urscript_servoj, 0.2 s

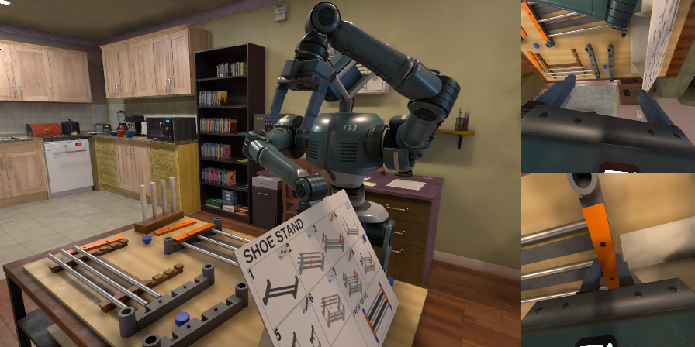R joints 90 -11 -107 59 -81 75 -113, 475 113 50, 0 0 -100, -3 100 0, 26. L joints 115 22 -78 65 -82 100 -152, 558 100 420, 29 -18 -94, 35 93 -7, 110. Torso joints 382. Base. Camera 1092 443 436, -77 -60 -20, -62 79 0
servoj([1.5726, -0.1938, -1.8737, 1.0288, -1.4126, 1.3156, -1.9688]) # right
rq_move(195) # right
servoj([2.0123, 0.3757, -1.3555, 1.1393, -1.4280, 1.7413, -2.6520]) # left
rq_move(0) # left
set_torso([0.382])
set_base([0.000, 0.000, 0.0000])

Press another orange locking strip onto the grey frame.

servoj([1.5745, -0.1968, -1.8707, 1.0235, -1.4099, 1.3220, -1.9733]) # right
rq_move(255) # right
servoj([2.0118, 0.3771, -1.3553, 1.1435, -1.4282, 1.7404, -2.6500]) # left
set_torso([0.383])
set_base([0.000, 0.000, 0.0001])
